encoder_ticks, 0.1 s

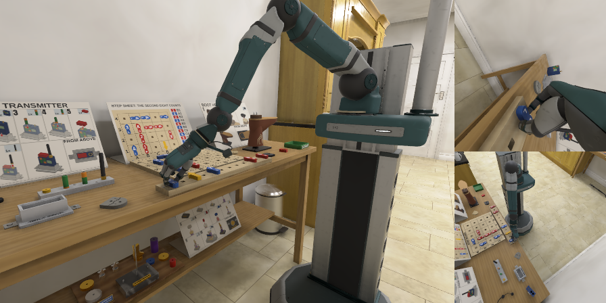R joints 34 50 104 -21 -43, 569 -353 15, 0 -50 -87, 100 -1 1, 7, tips 15 31 125, 15 63 126, 6 43 74. Torso joints 672. Base. Camera 947 215 250, -72 -66 -21, -67 74 1
2431,2622,3226,1814,1557,7,15,31,125,15,63,126,6,43,74,672,0,0,2048

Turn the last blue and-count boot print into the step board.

2430,2622,3226,1814,1557,0,15,33,124,15,62,125,6,43,73,672,0,0,2048
